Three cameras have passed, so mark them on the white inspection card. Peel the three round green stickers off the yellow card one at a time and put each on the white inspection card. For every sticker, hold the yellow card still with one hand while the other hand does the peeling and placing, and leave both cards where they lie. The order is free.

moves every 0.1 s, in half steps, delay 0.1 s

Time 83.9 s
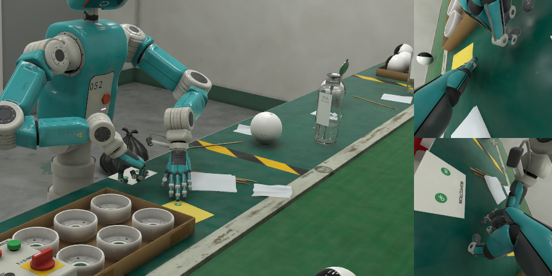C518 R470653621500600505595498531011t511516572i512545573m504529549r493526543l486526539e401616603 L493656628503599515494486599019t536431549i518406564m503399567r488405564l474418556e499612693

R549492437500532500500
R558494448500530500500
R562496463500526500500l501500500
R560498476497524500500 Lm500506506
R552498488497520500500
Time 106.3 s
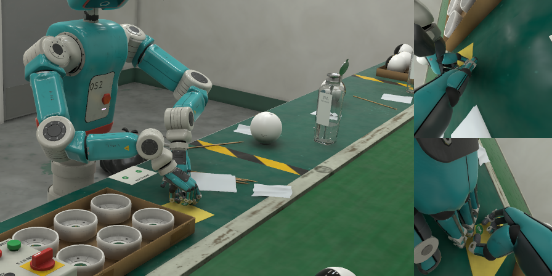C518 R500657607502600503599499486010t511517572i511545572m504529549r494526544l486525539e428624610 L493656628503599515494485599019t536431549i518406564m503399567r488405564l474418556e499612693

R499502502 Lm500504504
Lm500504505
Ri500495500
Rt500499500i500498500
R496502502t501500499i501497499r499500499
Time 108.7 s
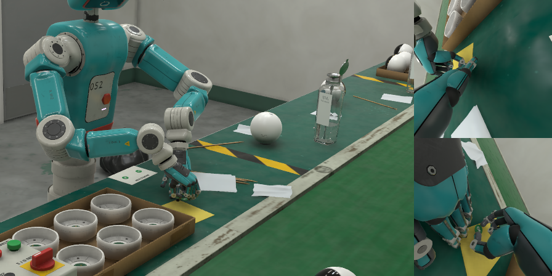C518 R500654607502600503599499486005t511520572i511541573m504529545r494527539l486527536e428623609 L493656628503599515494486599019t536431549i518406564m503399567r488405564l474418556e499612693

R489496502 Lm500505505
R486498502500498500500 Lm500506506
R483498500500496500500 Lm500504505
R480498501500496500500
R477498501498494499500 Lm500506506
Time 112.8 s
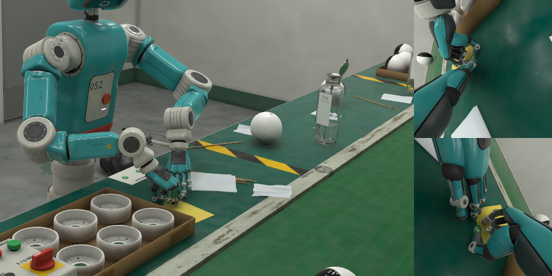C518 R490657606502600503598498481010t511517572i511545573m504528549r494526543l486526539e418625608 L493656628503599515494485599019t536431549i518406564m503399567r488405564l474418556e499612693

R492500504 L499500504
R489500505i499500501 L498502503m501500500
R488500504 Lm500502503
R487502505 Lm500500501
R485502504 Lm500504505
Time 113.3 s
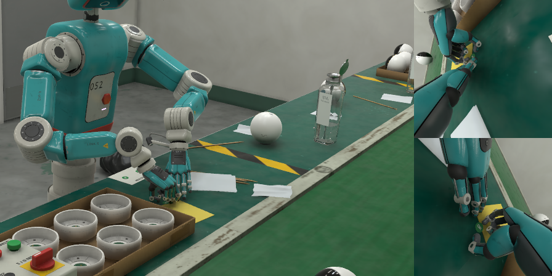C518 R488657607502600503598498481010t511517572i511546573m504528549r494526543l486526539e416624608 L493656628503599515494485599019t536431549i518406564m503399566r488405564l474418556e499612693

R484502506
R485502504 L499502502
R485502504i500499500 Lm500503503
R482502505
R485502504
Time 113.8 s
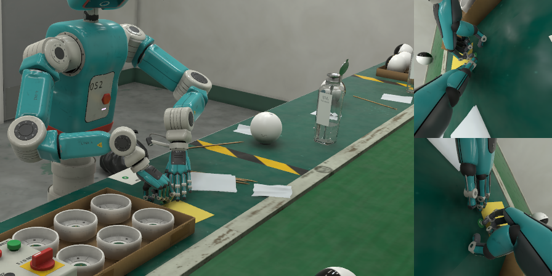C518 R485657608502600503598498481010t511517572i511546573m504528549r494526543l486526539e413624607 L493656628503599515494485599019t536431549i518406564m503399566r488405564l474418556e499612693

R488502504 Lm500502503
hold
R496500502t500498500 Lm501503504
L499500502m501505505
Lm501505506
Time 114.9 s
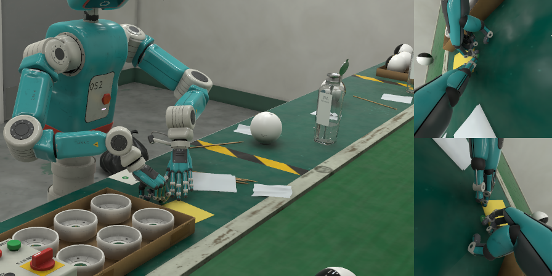C518 R483657608502600503598498482010t511517572i511545573m504528549r494526543l486526539e411624607 L495655628503599516495485599018t536431549i518406564m504402571r488405564l474418556e500611693

R502488501500484500500 L539490486500514500500m500497497
R504486501500478500500 L539494479500516500500m500496496
R503488502500476500500i500500499 L537500472501514498500
R505490503500472500500 L529504472501512498500m500498498
R506492502498470499500 L522506476500510500500m500498498
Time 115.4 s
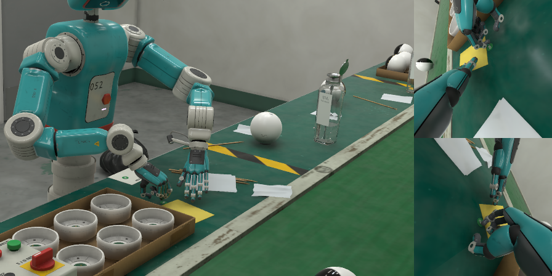C518 R484655608501600504600499496009t511517572i511544574m504528549r494526543l486526539e411622605 L505653622505599516507484598019t536431549i518406564m503399568r488405564l474418556e498608687

R506494502498468499500 L513508485500508500500
R508494503500464500500 L506508492
R509494504500462500500 L501506498498502499500
R509494501500464500500
R506496502500466500500 Lm500501500
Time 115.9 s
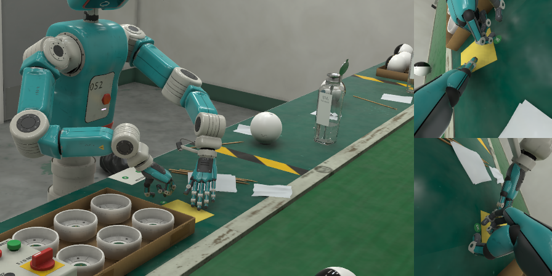C518 R485654607501600504597499523009t511517572i511545573m504528549r494526543l486526539e416619604 L509656617506599516513484598020t536431549i518406564m503398566r488405564l474418556e492607678

R508498503500468500500
R506498502500470500500
R506498502500472500500
R505500503498476499500 Lm500501501
R503502502498478499500 Lm500500499
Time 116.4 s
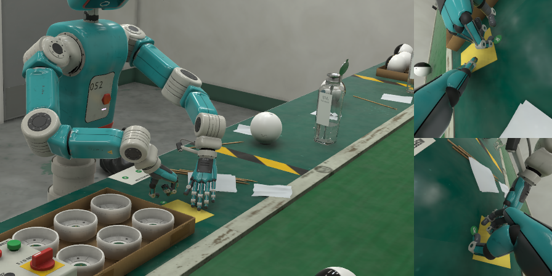C518 R488654607499600504586499551009t511517572i511545573m504528549r494526543l486526539e422618604 L509656617506599515513484598019t536431549i518406564m503399567r488405564l474418556e492607678

R500500503500486500500 Lm500501500
Lm500501500
Lm500500499
Lm500500499
Lm500500498
L497498508m500499497
L494498508m500499498
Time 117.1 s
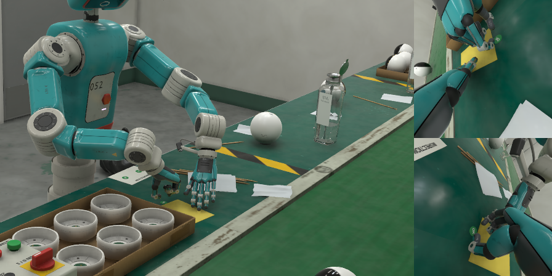C518 R488654607499600504578498562009t511517572i511545573m504528549r494526543l486526539e424618604 L509656617506599515513484598019t536431549i518406564m503399567r488405564l474418556e492607678

L494500508m500499497
Lm500498496
Lm500498496
Lm500498496
Lm501498495
Lm501498495
Lm501498495
Lm500500499
Lm500501501
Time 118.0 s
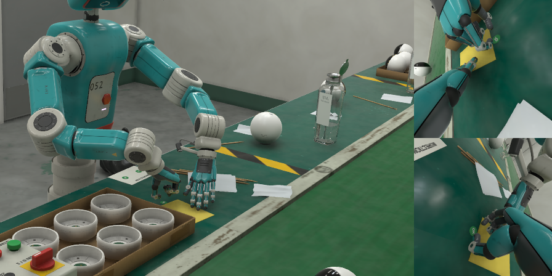C518 R488654607499600504579498562009t511517572i511545573m504528549r494526543l486526539e424618604 L508656618506599515513484598020t536431549i518406564m503396564r488405564l474418556e493607679

L497498505m500501502
L497500505m500502502
hold
Lm500501501
Lm500503503
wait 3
L497500508
hold
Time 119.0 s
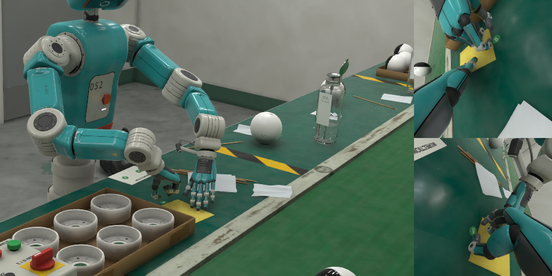C518 R488654607499600504579498562009t511517572i511545573m504528549r494526543l486526539e424618604 L508656617506599515513484598020t536431549i518406564m503397565r488405564l474418556e492607678

Lm500503504
hold
Lm500504505
Lm500504506
Lm500505506
Lm500506507
R499500502
R499508502 Lm500506507
R499512502
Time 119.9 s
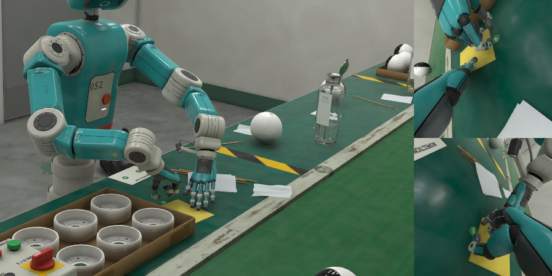C518 R488654607499600504579498562009t511517572i511545573m504528549r494526543l486526539e424618604 L508656617506599515513485598020t536431549i518405564m503397565r488405564l474418556e493608679

R500512503 Lm500507507
R499510504 Lm500506507
R498508503 Lm500506507
R498504503 Lm500507508
hold
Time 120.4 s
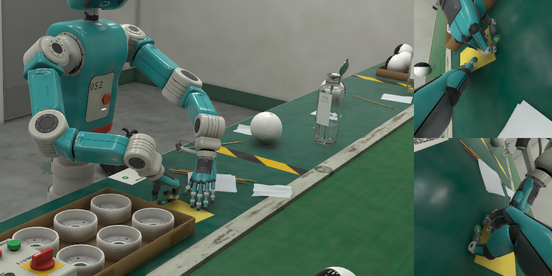C518 R489657607499600504579498562009t511517572i511545573m504528549r494526543l486526539e425619605 L508656617506599514513485598020t536431549i518406564m503397566r488405564l474418556e493608679

R498502503t500499501 Lm500508508
Ri500501501
hold
Lm500507507
Lm500508507
Rt500504501i500496501
Lm500509508
Ri501495500 Lm500508507
R498502503t500503500i501495500
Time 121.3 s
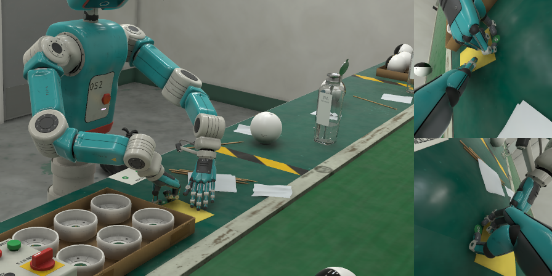C518 R489657607499600504579498562007t511519572i511544573m504528549r494526543l486526539e425619605 L508656618506599514513485598019t536431549i518406564m503398566r488405564l474418556e492608679

Rt500498500i501495500 Lm501507507
Rt500498500i500499500 Lm501506506
R498500503t500502498i500496498m500500499
Rt500504498m500500498r500500498l501500498 Lm500507507
Rt501505499i501495498
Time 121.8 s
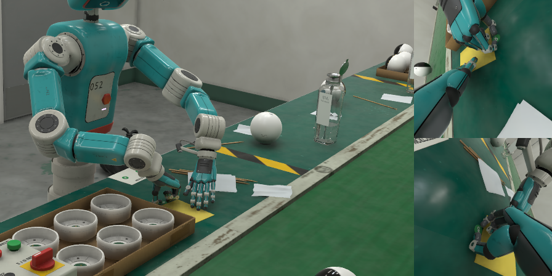C518 R489657607499600504579498562006t511519572i512540573m504528549r494526543l486526539e425619605 L509656618506599514513485598019t536431549i518406564m503398566r488405564l474418556e492608679

R498500503m500500498
Rm500500498r500500498l500500498 Lm500507508
Rm500500498
Rm500500498 Lm501508509
Lm501510510
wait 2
R498494503
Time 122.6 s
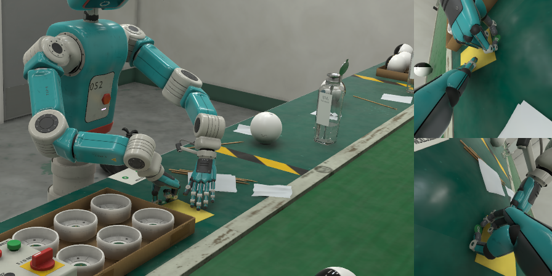C518 R489657607499600504579498562005t511519572i512541573m504529544r494526540l486526536e425619605 L508656617506599514513485598019t536431549i518406564m503399567r488405564l474418556e493608679

R498488503
R500484503 L497500508
R500484503t500503498i500497498m500501499r499501499l500501500
Ri500497499m500501500
hold
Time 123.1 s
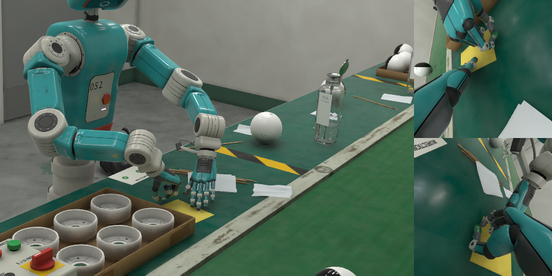C518 R489655607499600504579498562006t512519572i512540573m504529544r494527539l486526536e425618605 L508656617506599514513485598019t536431549i518406564m503399568r488405564l474418556e493608679

Rm500500501r500501500 L497500508
hold
Lm500509508
hold
L497500508
R499496504
hold
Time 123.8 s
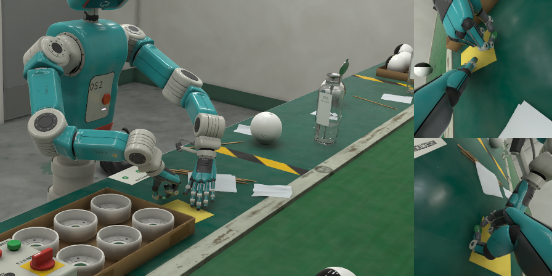C518 R489655607499600504579498562006t511519572i512540573m504529545r493528539l486527536e425618605 L508656617506599514513485598019t536431549i518406564m503400568r488405564l474418556e493607679

Lm500508507
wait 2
R497498505
R496498509 Lm501507507
R492498514
R489498519
R486498524500502500500
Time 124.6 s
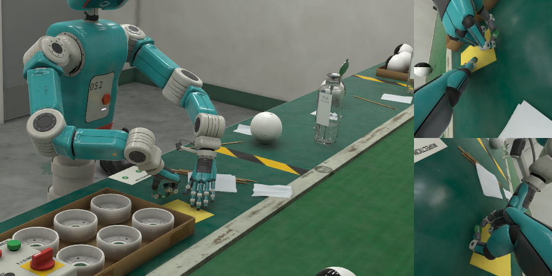C518 R488654609499600504579498562006t511519572i512540573m504529545r493528539l486527536e424619604 L508656617506599514513485598019t536431549i518406564m503399568r488405564l474418556e493607679

R484498530
R478498538500504500500
R476498544 Lm500507507
R472498551500504500500
R469500554500504500500
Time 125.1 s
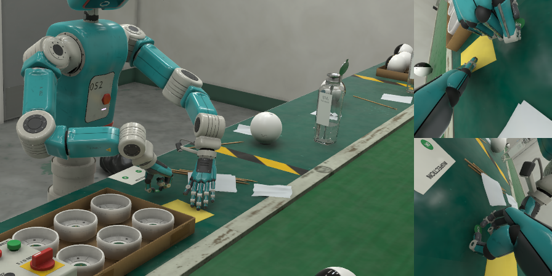C518 R483654617499600504580498560006t511519572i512540573m504529545r493528539l486527536e418620604 L508656617506599514513485598019t536431549i518406564m503399568r488405564l474418556e493607679

R467500558500504500500t500503500i501496498r500500501
R466498559500506500500
R468498560500506500500
R470500557500504500500
R471502553500504500500
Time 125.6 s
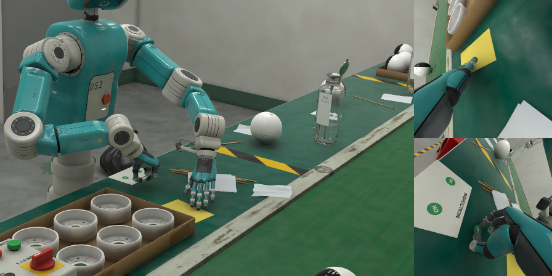C518 R475654632500600504583498556006t511519573i512540573m504529545r493528540l486527536e410622606 L508656617506599514513485598019t536431549i518406564m503399568r488405564l474418556e493607679

R474500548
R477500540500502500500
R482500533500502500500
R486502527
R491500520500502500500 Lm501506506
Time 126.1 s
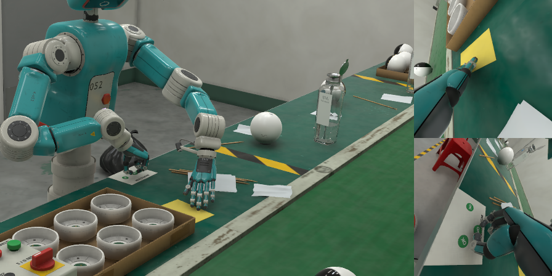C518 R469654643500600504584498554006t511519573i512540573m504529545r493528540l486527536e407625608 L508656617506599514513485598019t536431549i518406564m503399568r488405564l474418556e493607679

R492500514
R493502510
R495502507
hold
hold
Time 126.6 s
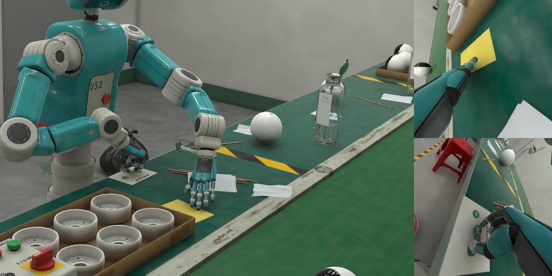C518 R467655646500600504585498553006t511519573i512540573m504529545r493528540l486527536e406626610 L508656618506599514513485598019t536431549i518406564m503399568r488405564l474418556e493607679

R499504504499500502500
R501508506499502502500
R501508506
R499508504
hold
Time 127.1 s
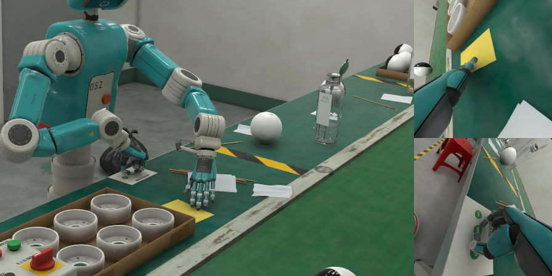C518 R467657646499600504585499552006t511519573i512540573m504529545r493528540l486527536e406627610 L508656618506599514513485598019t536431549i518406564m503399568r488405564l474418556e493607679

R499502502
hold
hold
Rt500502499i500498499
R499500502t500500501i500499500
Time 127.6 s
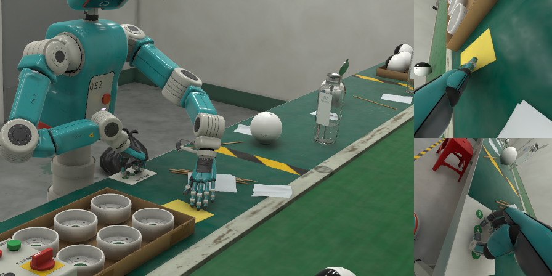C518 R467657646499600503585499552006t511519572i512540573m504529545r493528540l486527536e406627611 L508656618506599514513485598019t536431549i518406564m503399567r488405564l474418556e493607679

Rt500498500i500502500
Rt500496500i500504500
Lm501506506
hold
hold
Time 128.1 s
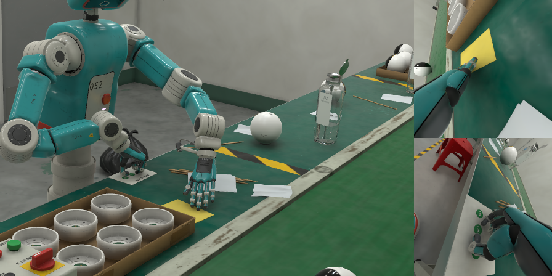C518 R467657646499600503585499552010t511516572i512543573m504529545r493528540l486527536e406627610 L508656617506599514513485598019t536431549i518406564m503399567r488405564l474418556e493607679

Rt500498500
Rt499498501
R500498503
R500496503
R499494502 Lm501506505
R497488500t500502500i499501500m500500501r500500501l500500501
R494478498m500500502
R487464494m500500503r500500501l500500502 Lm500507506
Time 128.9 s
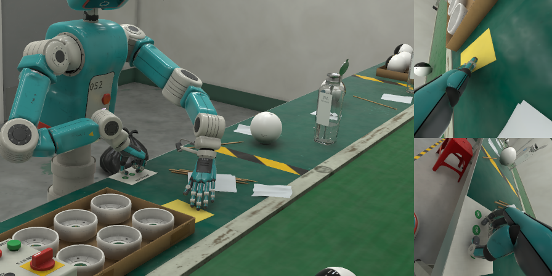C518 R467656646499600503585499552013t510514573i512544573m504529545r493528540l486527536e406626610 L508656617506599514513485598019t536431549i518406564m503399567r488405564l474418556e493607679

R478452487m500500503r500500501l500500501 Lm500506506
R474446482r500500501l500500501
R480462486r500500501l500500501
Rr500500501
R499498502 Lm501506506
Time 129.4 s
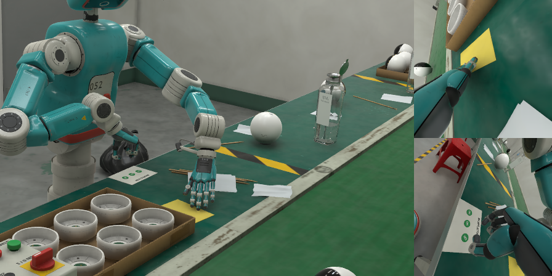C518 R462645642500600503585498552011t510516573i511545573m504529548r493528542l486526538e403619605 L508656617506599515513485598019t536431549i518406564m503399567r488405564l474418556e493607679

Rr500499501l501499501
Rr500499501
hold
R498494499t499490500i499512500 L498494506m501506507
R499488492t500482503i499521505 L497484508
R497480481t500479506i500521507 L498472513
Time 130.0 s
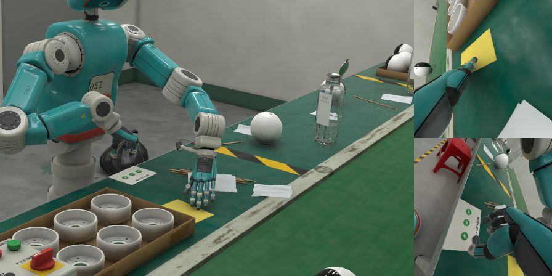C518 R462644642499600504585499552014t510515573i511547573m504529549r494527543l486525539e403619604 L508656618506599515513485598019t536431549i518406564m503400568r488405564l474418556e493607679

R495474469t500484506i500512505 L500458522m500501501
R493470458i500506502 L500450534m499496495
R491466447 L502446546m499494494
R492466445i500501500 L505450549
R493472451 L504458547
